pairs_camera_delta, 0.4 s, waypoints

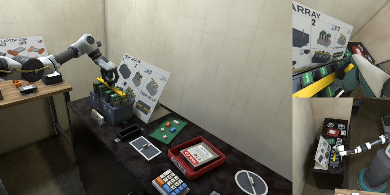R -199 -92 1050, -5 87 49, 98 14 -15, 32, tips 16 24 124, 25 71 126, 6 72 125, -9 40 60, -21 40 55. Base. Camera 638, 6 -87 -48

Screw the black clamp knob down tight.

position x=+0 y=+2 z=-2 rotation rx=+1.6 ry=-31.7 rz=-17.3 grip=+10 thumb thumb_x=+0 thumb_y=-6 thumb_z=+0 index index_x=-1 index_y=+6 index_z=+0 middle middle_x=+0 middle_y=+4 middle_z=+0 ring ring_x=+0 ring_y=+0 ring_z=+3 little little_x=+0 little_y=+0 little_z=+2 | base forward=+0 left=+0 turn_left=+0.0
